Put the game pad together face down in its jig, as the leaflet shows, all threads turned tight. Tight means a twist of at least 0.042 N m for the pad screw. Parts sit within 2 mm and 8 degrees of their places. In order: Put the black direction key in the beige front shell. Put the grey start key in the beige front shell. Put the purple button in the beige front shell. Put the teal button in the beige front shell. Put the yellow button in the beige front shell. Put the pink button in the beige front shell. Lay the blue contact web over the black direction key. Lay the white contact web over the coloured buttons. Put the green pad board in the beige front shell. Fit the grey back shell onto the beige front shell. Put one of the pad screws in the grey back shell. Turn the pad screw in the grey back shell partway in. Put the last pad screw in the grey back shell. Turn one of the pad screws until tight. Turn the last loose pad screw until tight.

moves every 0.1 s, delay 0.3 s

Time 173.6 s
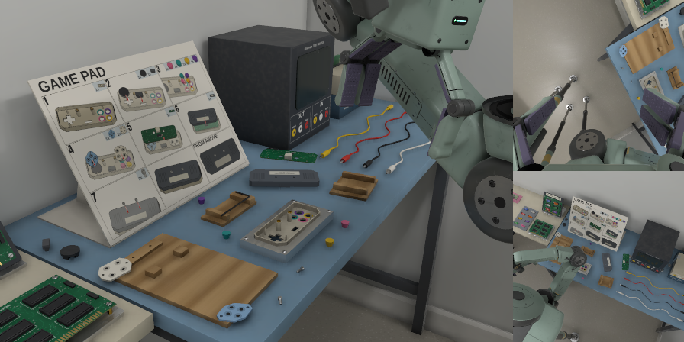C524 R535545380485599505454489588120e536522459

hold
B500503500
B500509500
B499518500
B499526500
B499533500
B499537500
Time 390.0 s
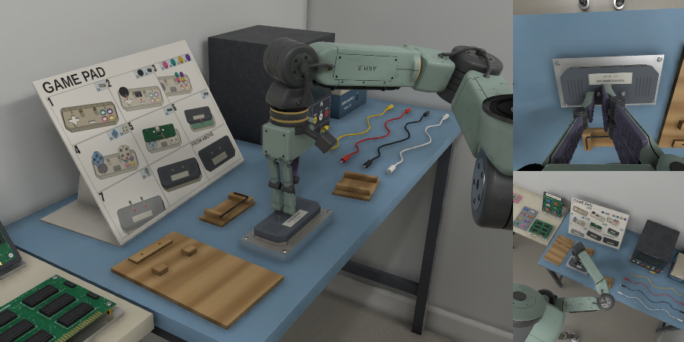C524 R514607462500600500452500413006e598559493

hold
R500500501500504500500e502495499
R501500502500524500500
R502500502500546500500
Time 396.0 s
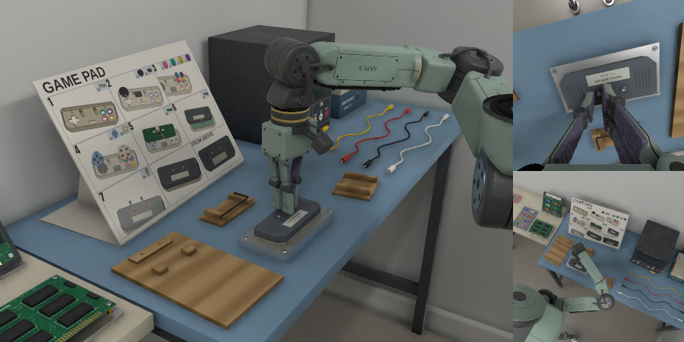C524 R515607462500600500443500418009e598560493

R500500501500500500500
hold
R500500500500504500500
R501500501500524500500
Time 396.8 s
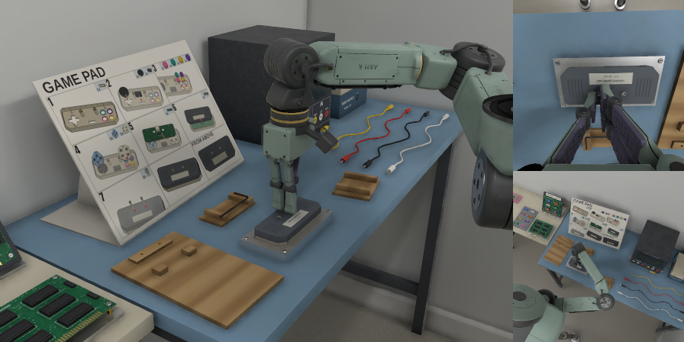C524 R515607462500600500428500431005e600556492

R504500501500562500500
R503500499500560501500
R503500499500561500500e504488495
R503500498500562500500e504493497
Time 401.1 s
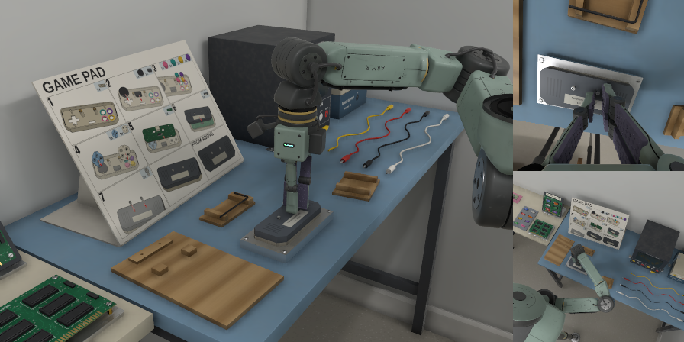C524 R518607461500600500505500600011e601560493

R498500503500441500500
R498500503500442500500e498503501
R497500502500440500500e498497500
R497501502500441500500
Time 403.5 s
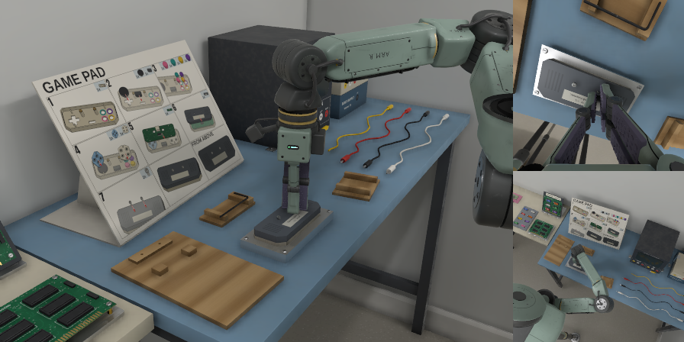C524 R518608460500600500541500591005e604543488

R497500499500558500500e496504502
R497500499500548500500
R498500500500538500500e498498500
R498500500500533500500e498507503
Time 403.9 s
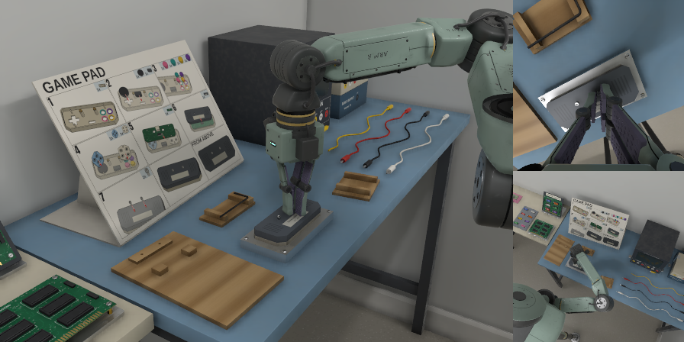C524 R516608459500600500595500530005e602543488

R498500501500530500500
R498500501500530500500e499499500
R499500501500530500500
R499500501500531500500
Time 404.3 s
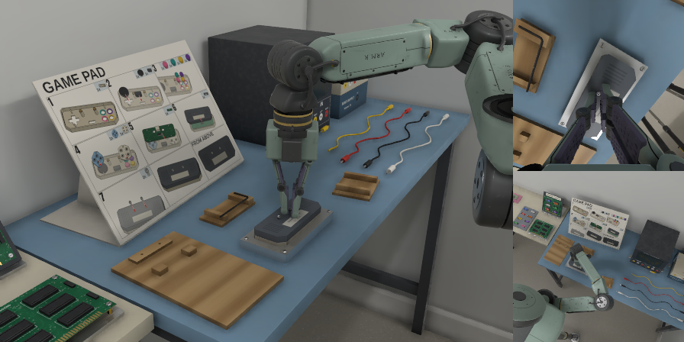C524 R516608459500600500598500481005e601544489

R499500501500529500500
R500500501500519500500
hold
hold
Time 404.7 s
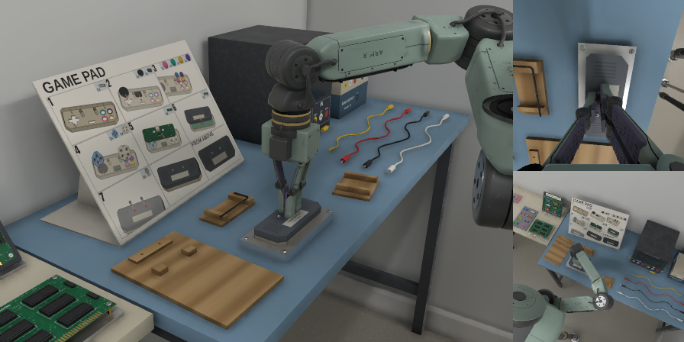C524 R515608460500600500581500442005e601540487

R501500501500500500510
R501500501500500500505
hold
hold
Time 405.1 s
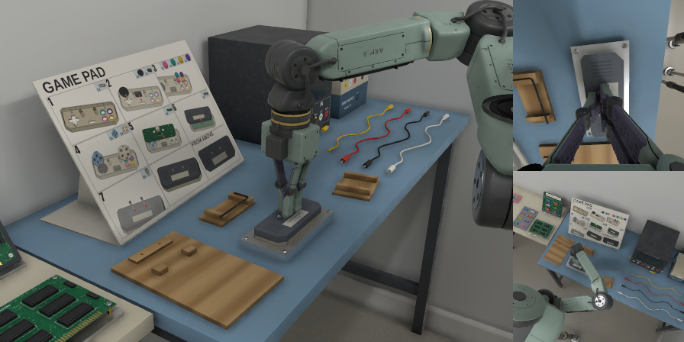C524 R515608460500600500577500437006e601540487

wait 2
R499496499500496500500
R499493499500489500500
R498494500500476500500
R497497500500463500500
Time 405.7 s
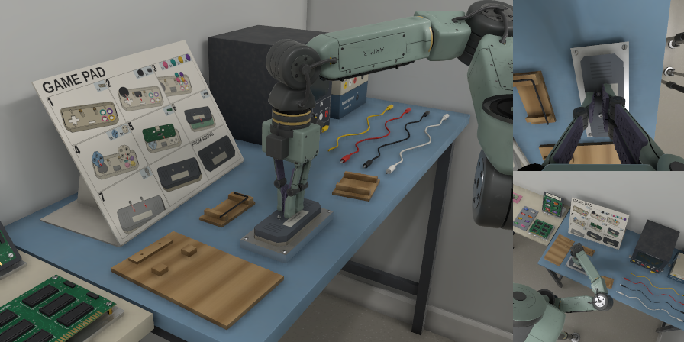C524 R515607460500600500578500437011e601539487

R496499499500456500500
R496500499501454500500e492520508
R496500498501453500500
R496500498500453500500
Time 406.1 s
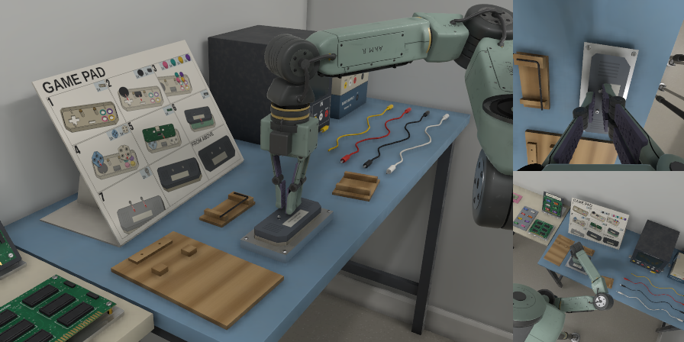C524 R514605460500600500596500472011e600544489

R497500497500452500500
R497500497500453500500
R497500497500453500500
R497500497500453500500
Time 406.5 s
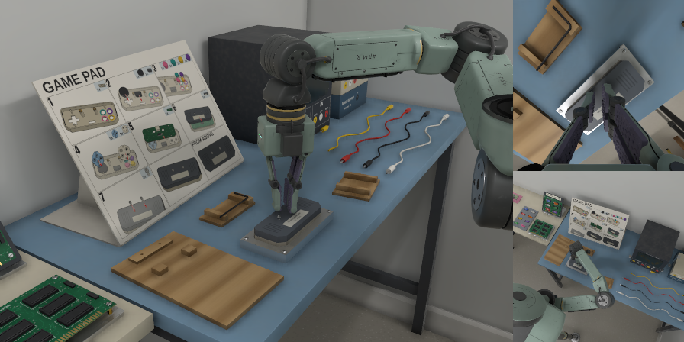C524 R512605459500600500593500538011e597551492

R498500496500452500500e491518504
R498500495500453500500e494507502
R498500495500453500500e497497500
R499500496500452500500e497498500
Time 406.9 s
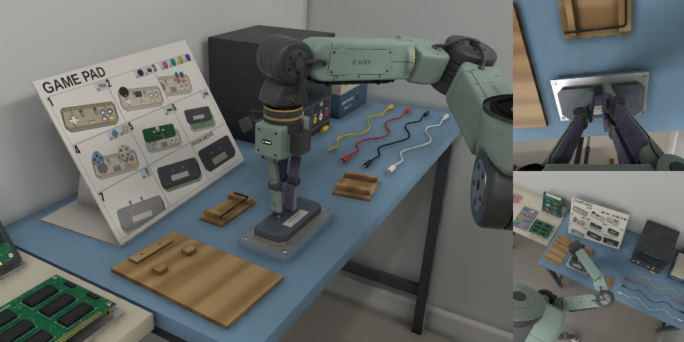C524 R511605458500600500548500588011e593558493

R500500496500453500500
R500500496500454500500e499499500
R500500496500453500500e499495499
R501500496500452500500e497502500
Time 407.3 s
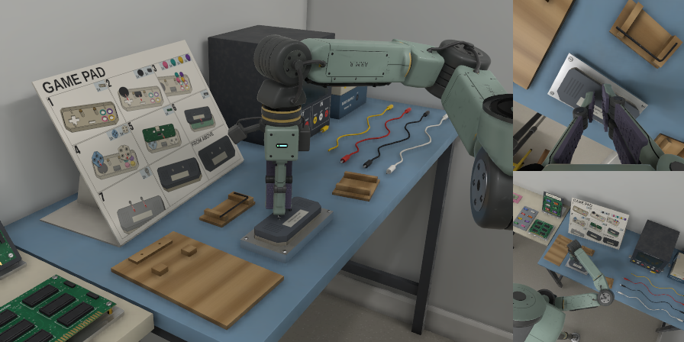C524 R511605456500600500483500598011e592559494

R501500496500452500500e499499500
R501500496500453500500e499496499
R502499497500453500500
R502500498500452500500e500502500
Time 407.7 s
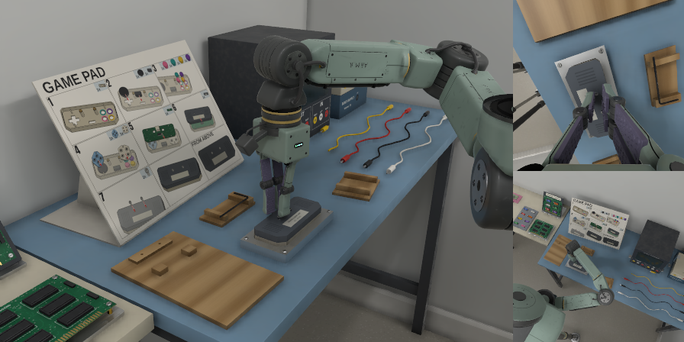C524 R511605454500600500425500566011e591558493

R501500499500453500500e501496499
R502500498500453500500
R502500499500454500500e503498500
R502500500500452500500e503496499
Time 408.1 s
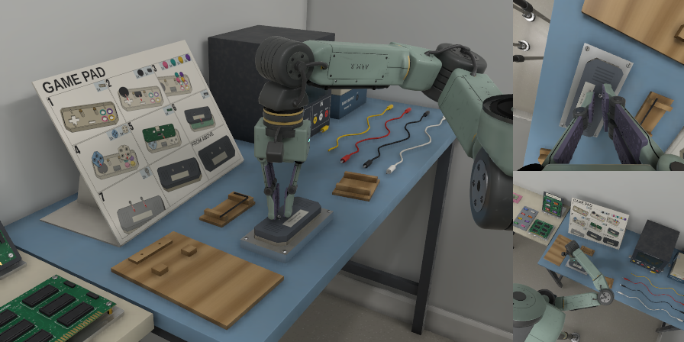C524 R512605453500600500400500504011e591557493

R501500500500453500500
R501501500500454500500e501505501
R500501501500461500500e502495499
R501501501500470500500
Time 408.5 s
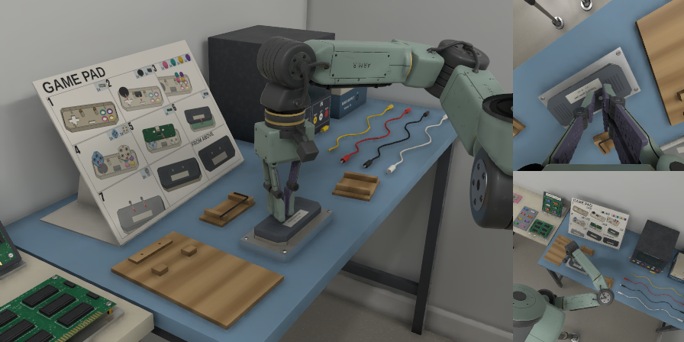C524 R512605453500600500419500441011e592558493

R501504500500483500500
R500507500500493500489
R500505500
R500502499
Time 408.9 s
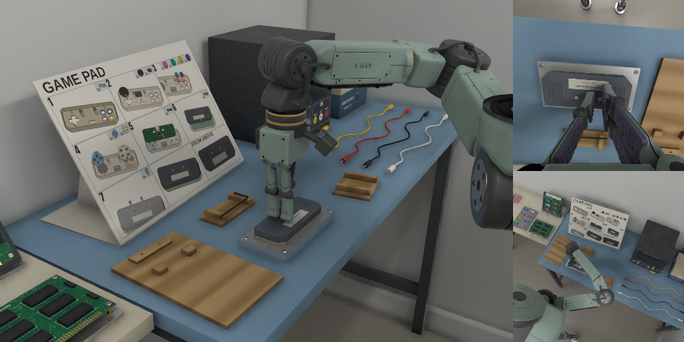C524 R513605453500600500458500409011e592558493

hold
hold
hold
R500501500500504500500
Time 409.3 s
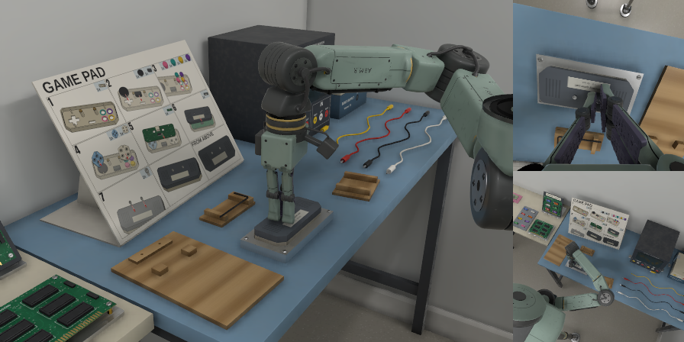C524 R512607453500600500461500408005e592559494

R500501499500524500500
R499501498500546500500
R498501498500558500500e502476495
R497501499500560500500
